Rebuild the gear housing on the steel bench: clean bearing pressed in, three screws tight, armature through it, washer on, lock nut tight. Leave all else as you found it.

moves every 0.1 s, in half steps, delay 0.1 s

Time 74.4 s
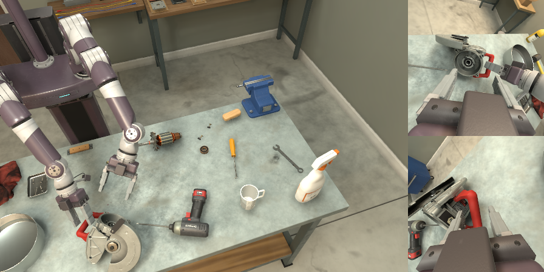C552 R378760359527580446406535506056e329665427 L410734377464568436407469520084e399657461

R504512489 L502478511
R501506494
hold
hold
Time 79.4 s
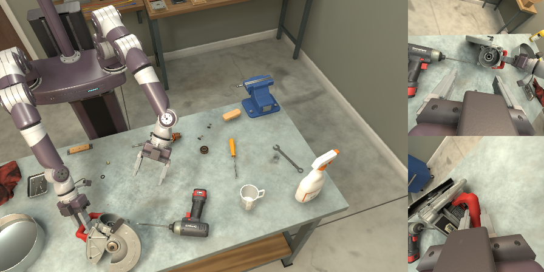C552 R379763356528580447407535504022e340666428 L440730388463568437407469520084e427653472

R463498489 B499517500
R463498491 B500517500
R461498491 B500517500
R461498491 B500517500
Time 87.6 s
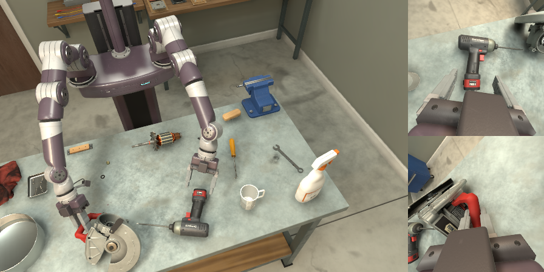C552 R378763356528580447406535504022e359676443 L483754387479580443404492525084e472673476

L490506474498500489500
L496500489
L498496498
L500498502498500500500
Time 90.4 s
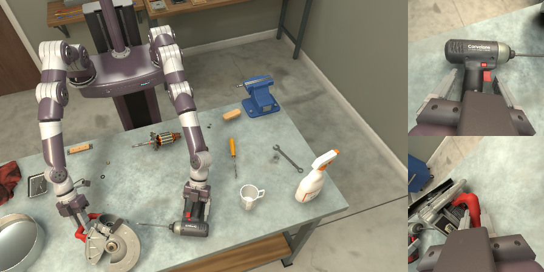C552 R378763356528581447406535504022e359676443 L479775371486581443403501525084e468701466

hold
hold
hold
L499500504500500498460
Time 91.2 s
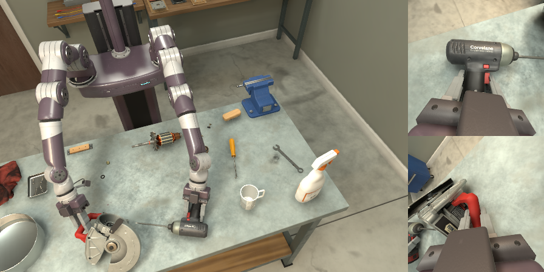C552 R378763356527580447406535504022e360676443 L479776370487581443403501524052e467703465

L499502506500502500490
L499500506500502500490
hold
hold
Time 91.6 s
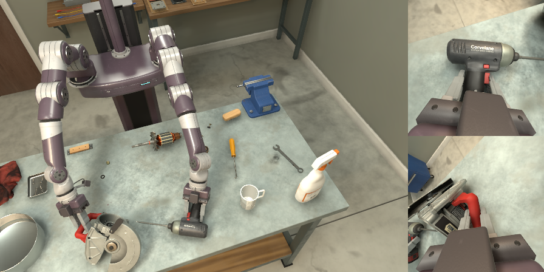C552 R378763356528580447406535504022e359676443 L479776370487581443403502525051e467703465

hold
hold
hold
hold
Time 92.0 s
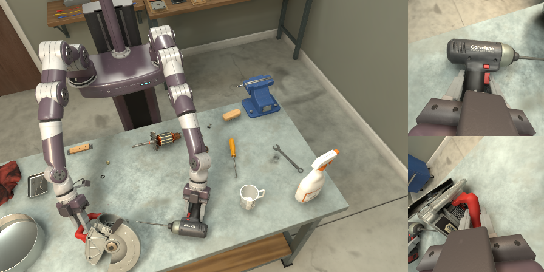C552 R378763356528580447406535504022e359676443 L479776370487581443403502525051e468703465

hold
hold
hold
hold
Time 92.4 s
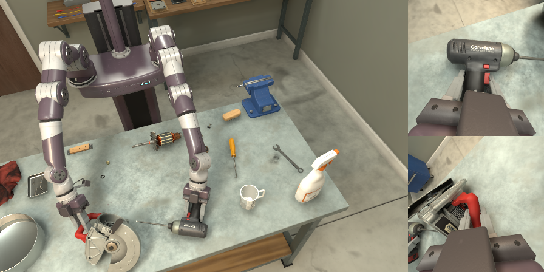C552 R378763356528580447406535504022e360676443 L479776371487581443403502525051e467703465

hold
hold
hold
hold
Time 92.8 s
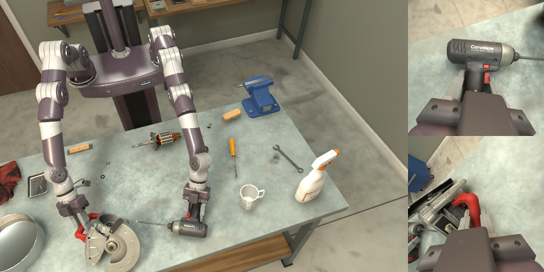C552 R378763356528581447406535504022e360676443 L479776371487581443403502525051e468703465

hold
hold
hold
hold
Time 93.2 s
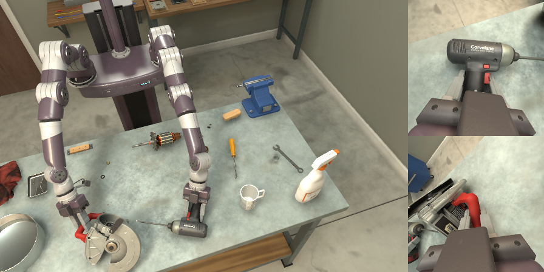C552 R378763356528581447406535504022e360676443 L479776371487581443403502525051e468703465

hold
hold
hold
hold
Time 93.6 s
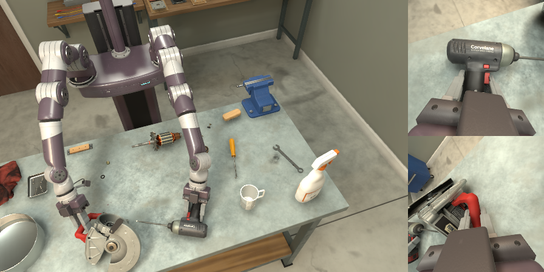C552 R378763356528581447406535504022e360676443 L479776371487581443403502525051e468703465

hold
hold
hold
hold
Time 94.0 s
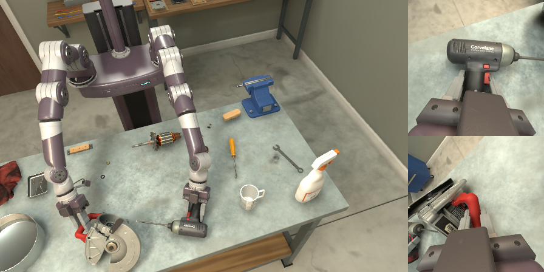C552 R378763356528580447406535504022e360676443 L478776371487581443403502525051e467703465

hold
hold
hold
hold
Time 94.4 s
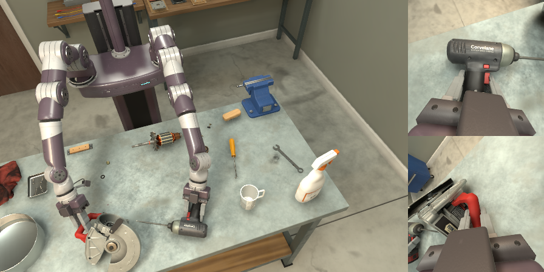C552 R378763356528581447406535504022e360676443 L479776371487581443403502525051e467702465

hold
hold
hold
hold
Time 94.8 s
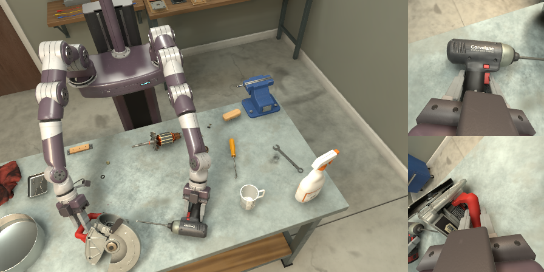C552 R378763356528580447406535504022e360676443 L479776371487581443403502525051e467702465

hold
hold
hold
hold
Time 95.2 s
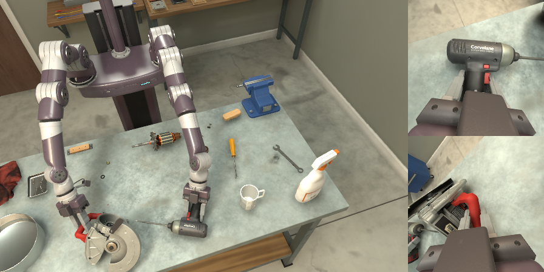C552 R378763356528580447406535504022e360676443 L479776371487581443403502525051e467702465

L500494502
L500484502
L497466504
L495444503496498499500
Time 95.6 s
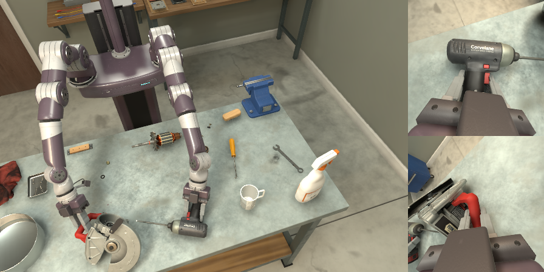C552 R378763356528581448406535504022e359676443 L478774371486582444403501525051e467700465

L491424506491496494500
L483412515490494488500
L474408522487490483500
L467412527484488479500
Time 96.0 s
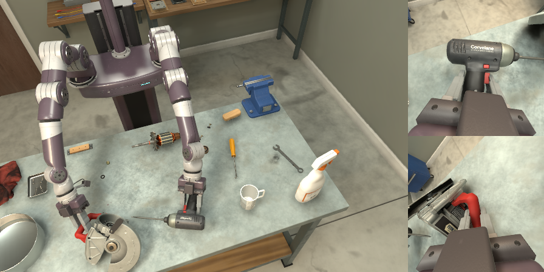C552 R378763356527581448406534504022e359676443 L476761373495579439403509521051e464685467

L467424527484490479500
L470434521485492481500
L468436519485492483500
L463430524484488479500
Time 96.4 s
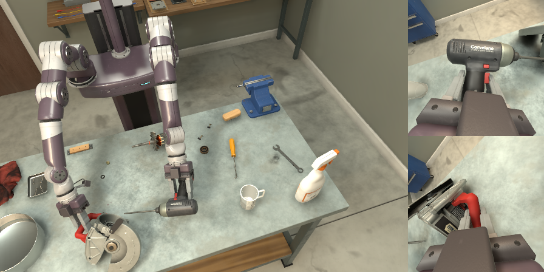C552 R378763356527581447406534504022e360676443 L469747378512571431404526510051e455663472

L460428531482486474500
L459432535481486472500
L459436533481484472500
L460444531483484472500
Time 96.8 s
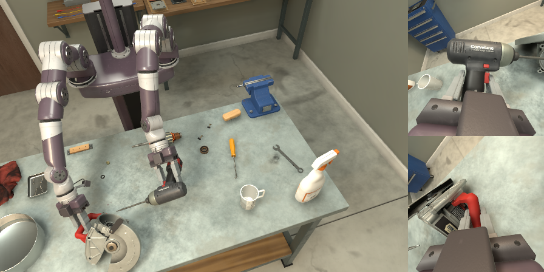C552 R378763356527581447406534504022e360676443 L460732386536555425412547493051e441646474

L460450531483484472500
L457456535481484472500
L457462537481484472500
L457470537483484471500
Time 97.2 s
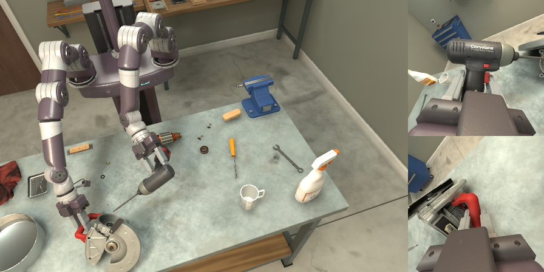C552 R378763356527581447406534504022e360675443 L452725393553539424424561478051e431646476

L457476537483482471500
L457478537483482472500
L457482537483484472500
L459488533485484473500
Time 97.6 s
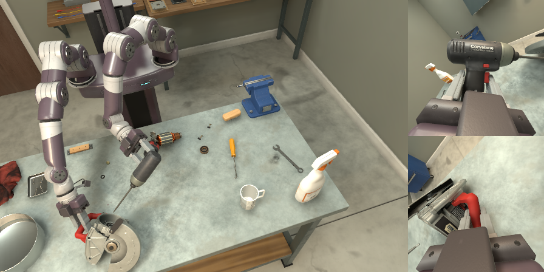C552 R378763356527581447406534504022e360675443 L441721402570514430445573459051e416655477

L461496527484484475500
L463504516487488481500
L469510505490492486500
L479512494
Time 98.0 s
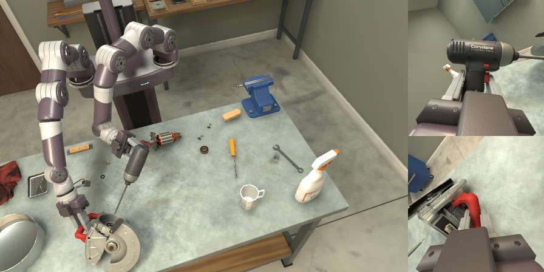C552 R378763356527581447406534504022e360675443 L433723405578498438461576448051e407667475

L484514489496500497500
L490510488
L495506493
L498500498498500500500
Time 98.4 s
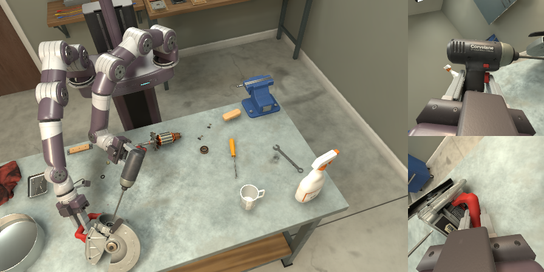C552 R378763356527581447406534504022e360675443 L431727402578496438462576448051e406674474

hold
L501494504
hold
hold
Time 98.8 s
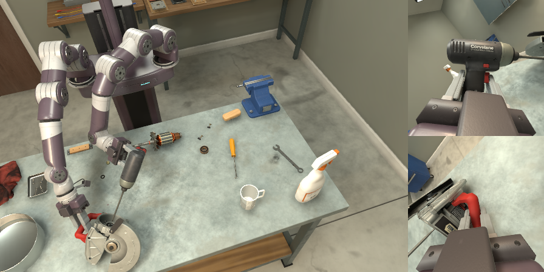C552 R378763356527581447406534504022e360675443 L431727402578496438462576448051e406674474

hold
hold
L501494504496500499500
hold
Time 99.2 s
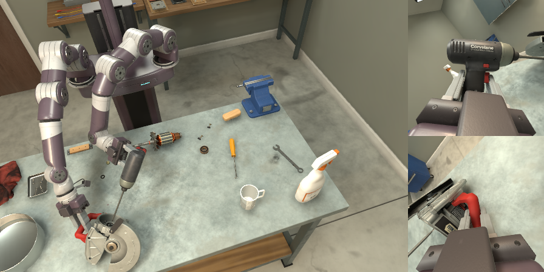C552 R378763356527581447406534504022e360675443 L431727402578496438462576447051e406674474

hold
hold
hold
hold
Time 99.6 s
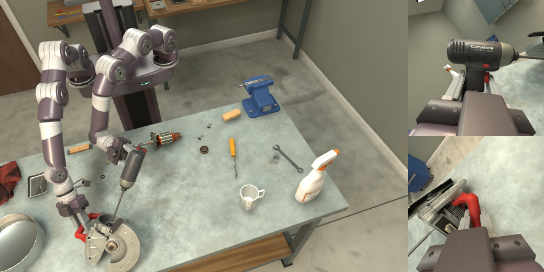C552 R378763356527581447406534504022e360676443 L431727402578496438462576447051e406674474

hold
hold
hold
hold
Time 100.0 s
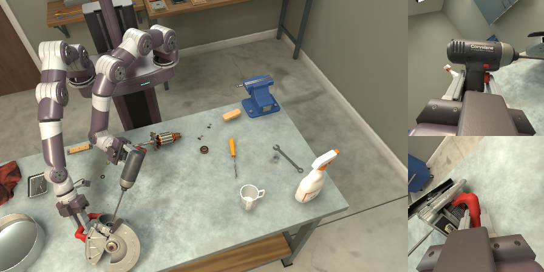C552 R378763356527581447406534504022e360676443 L431727402578496438462576447051e406674474

hold
hold
hold
hold
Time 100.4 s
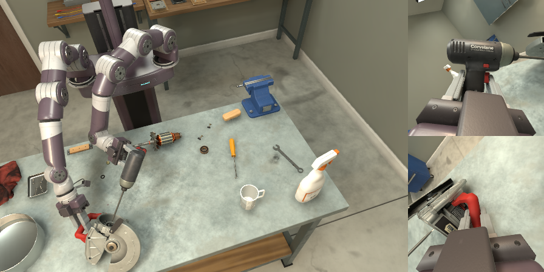C552 R378763356527581447406534504022e360676443 L431727402578496438462576447051e406674474

hold
hold
hold
L502494502
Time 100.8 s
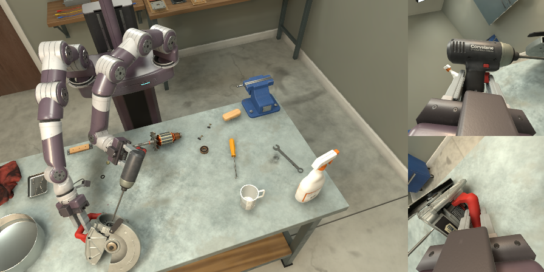C552 R378763356527581447406534504022e360676443 L431727402578496438462576447051e406674474

hold
hold
hold
hold
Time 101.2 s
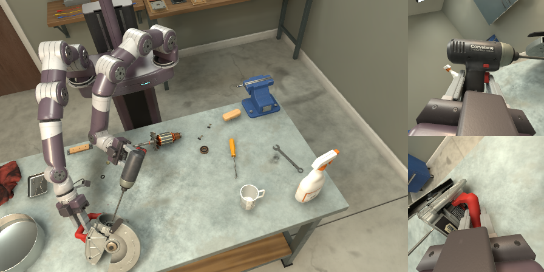C552 R378763356527581447406534504022e360676443 L431727402578496438462576447051e406674474

hold
hold
hold
hold
